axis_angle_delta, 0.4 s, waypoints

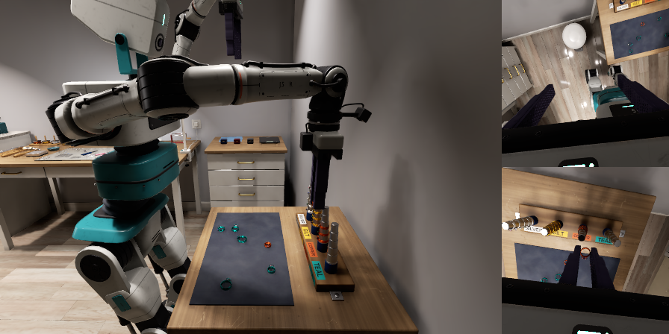R 593 -221 159, -1 0 -100, 11 -99 0, 20. L 340 180 514, 0 0 -100, 0 -100 0, 128. Base. Camera 511 -769 420, -12 94 -31, 99 12 -2

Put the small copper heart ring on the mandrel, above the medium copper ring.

right position: 2.3 1.4 -0.2; rotation: -0.26 -0.92 0.29 0.9; gripper: 0.0
left position: -0.1 0.0 0.0; rotation: -0.79 0.61 -0.08 0.1
base: 0.0 0.0 0.0
